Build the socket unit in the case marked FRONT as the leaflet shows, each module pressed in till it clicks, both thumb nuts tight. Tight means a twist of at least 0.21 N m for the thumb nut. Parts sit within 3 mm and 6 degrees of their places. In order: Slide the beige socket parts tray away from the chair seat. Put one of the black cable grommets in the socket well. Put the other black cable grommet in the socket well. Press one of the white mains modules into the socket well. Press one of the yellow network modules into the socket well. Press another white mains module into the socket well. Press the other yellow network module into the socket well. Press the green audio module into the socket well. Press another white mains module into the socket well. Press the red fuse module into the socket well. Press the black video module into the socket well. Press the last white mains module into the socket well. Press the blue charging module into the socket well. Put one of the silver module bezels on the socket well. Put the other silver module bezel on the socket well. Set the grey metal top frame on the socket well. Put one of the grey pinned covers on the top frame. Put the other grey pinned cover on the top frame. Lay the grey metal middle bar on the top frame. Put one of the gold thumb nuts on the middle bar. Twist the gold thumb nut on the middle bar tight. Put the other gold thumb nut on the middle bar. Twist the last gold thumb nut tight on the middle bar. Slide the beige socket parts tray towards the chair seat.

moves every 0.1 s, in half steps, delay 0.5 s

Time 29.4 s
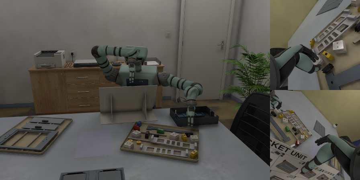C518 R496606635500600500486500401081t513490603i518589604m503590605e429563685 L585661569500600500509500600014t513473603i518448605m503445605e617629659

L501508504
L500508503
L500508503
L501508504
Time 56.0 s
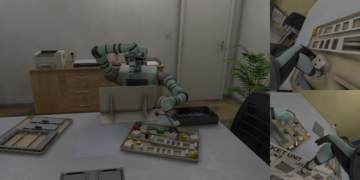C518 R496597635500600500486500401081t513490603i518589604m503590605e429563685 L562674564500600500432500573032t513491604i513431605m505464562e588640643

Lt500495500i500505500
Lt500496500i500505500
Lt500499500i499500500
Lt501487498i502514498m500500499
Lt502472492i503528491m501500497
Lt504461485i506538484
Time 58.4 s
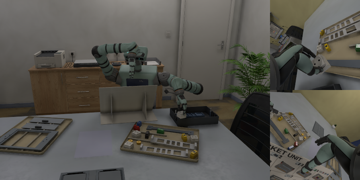C518 R496597635500600500486500401081t513490603i518589604m503590605e429563685 L578649595500600498460502592021t512483604i513438605m505463553e622630665

L514570522e505568525
L504562507
L500544506
L498528507
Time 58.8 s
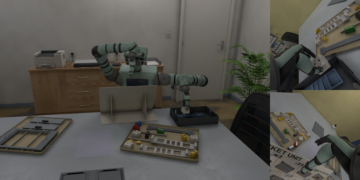C518 R496596636500600500486500401081t513490603i518589604m503590605e429563685 L589650614500600499481501598021t512483604i513438605m505463553e637623689

L498518504
L500508503
hold
hold
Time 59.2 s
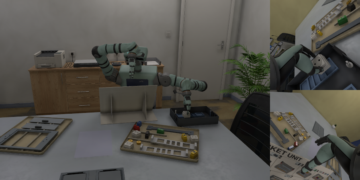C518 R496597635500600500486500401081t513490603i518589604m503590605e429563685 L592663620500600500486500599021t513483604i513438605m505462553e639637697

hold
L496500501502502493500
L493504501504502489500
L494504500502500490500
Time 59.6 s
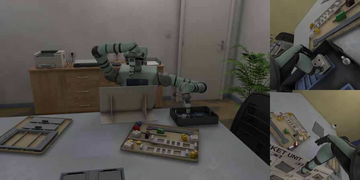C518 R496596636500600500486500401081t513490603i518589604m503590605e429563685 L592668620500600500486500599021t513484604i513438605m505462553e639640698

L496504501500500494500
hold
L497498505
L495498504
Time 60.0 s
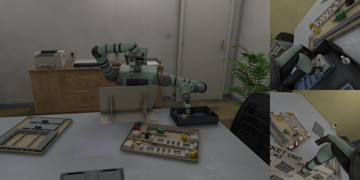C518 R496596636500600500486500401081t513490603i518589604m503590605e429563685 L592669620502600501487500599021t513484604i513438605m505462553e639639697

L497498500
L498498501500500506500
L503500503499500508500
L504502505498500510500
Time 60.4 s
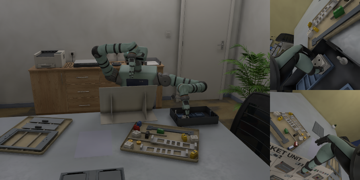C518 R496597635500600500486500401081t513490603i518589604m503590605e429563685 L591670620507600502487499599021t513484604i513438605m505462553e638637695

L504506505498500510500
L503512503
L501516504
L501522504
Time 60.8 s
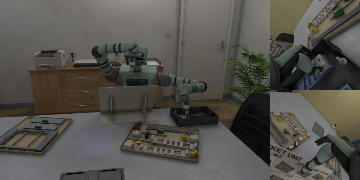C518 R496597635500600500486500401081t513490603i518589604m503590605e429563685 L591670620505600501487499599021t513483604i513438605m505462553e638638695

L500524503
L500520503
L500516503
L500504503
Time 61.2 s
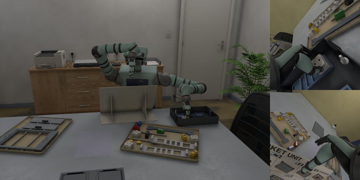C518 R496596636500600500486500401081t513490603i518589604m503590605e429563685 L592671620499600500487500599021t514483604i513438605m505462553e638642698

L500494503e499498496
L500492503
L498492504
L498492504
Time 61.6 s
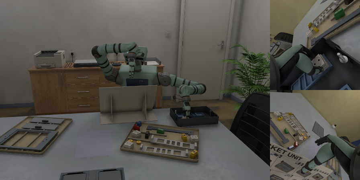C518 R496596636500600500486500401081t513490603i518589604m503590605e429563685 L592673620499600499487501599021t513483604i513438605m505462553e638643698

hold
Lt502469490i504530489
Lt500489498i501511498
L498490504t500501500i501500500
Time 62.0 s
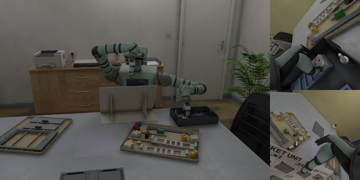C518 R496597635500600500486500401081t513490603i518589604m503590605e429563685 L592672620499600500487500599021t514484604i513438605m505462553e638643698

Lt501501500i502499500
Lt501501500i501499500
Lt500502500i500499500
Lt500506499i500495500m500500501
Lt500509500i500490500m500501504
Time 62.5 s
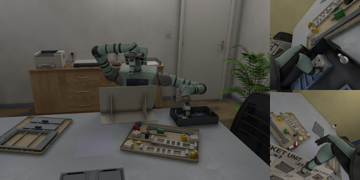C518 R496596635500600500486500401081t513490603i518589604m503590605e429563685 L592672620499600500487499599023t513485605i512437605m505462553e638643698

L498494501t500506500m500500505
L500468503t499503500i499497500m500500505
L499442498t499500500i499502500m500500505
L492426478i500504500m500501504
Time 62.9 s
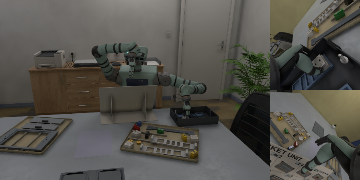C518 R496596636500600500486500401081t513490603i518589604m503590605e429563685 L592671620499600500487500599026t513487605i513434605m505462553e638642698

L485424452t500499500m500501503e486438444
L481450422i500501500m500501502e472472421
L477478402e457518403
L472494393e443548396
